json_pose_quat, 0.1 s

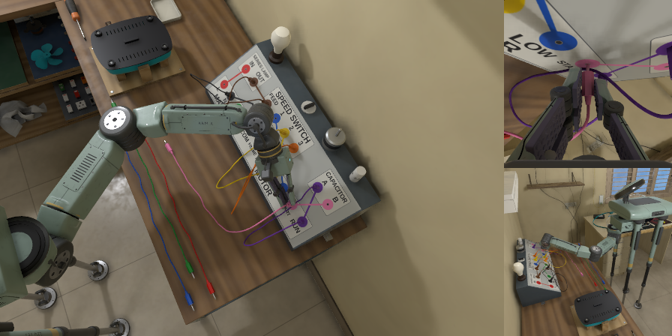R 837 -125 106, 8 -72 -69, 74 -42 53, 13. Base. Camera 531 -303 1008, 26 31 -91, 88 -46 10
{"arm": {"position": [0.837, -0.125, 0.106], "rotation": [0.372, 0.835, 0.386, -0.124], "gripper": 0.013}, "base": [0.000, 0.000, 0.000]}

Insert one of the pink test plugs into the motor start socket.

{"arm": {"position": [0.838, -0.124, 0.105], "rotation": [0.338, 0.843, 0.415, -0.056], "gripper": 0.008}}
